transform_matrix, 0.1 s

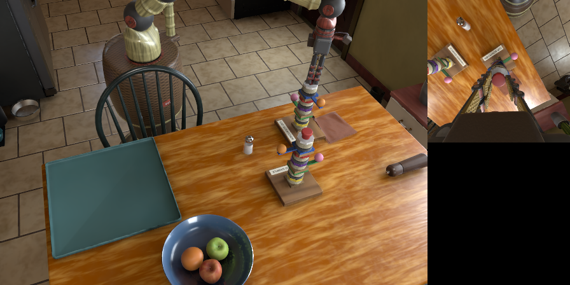R 742 323 293, -1 0 -100, -65 76 0, 34. Base. Camera 1381 -679 1130, -53 43 -73, 63 78 1
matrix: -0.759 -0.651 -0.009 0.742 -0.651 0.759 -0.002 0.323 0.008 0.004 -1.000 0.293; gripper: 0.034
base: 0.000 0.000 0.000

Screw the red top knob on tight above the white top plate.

matrix: -0.754 -0.657 -0.010 0.741 -0.657 0.754 -0.004 0.323 0.010 0.004 -1.000 0.291; gripper: 0.044
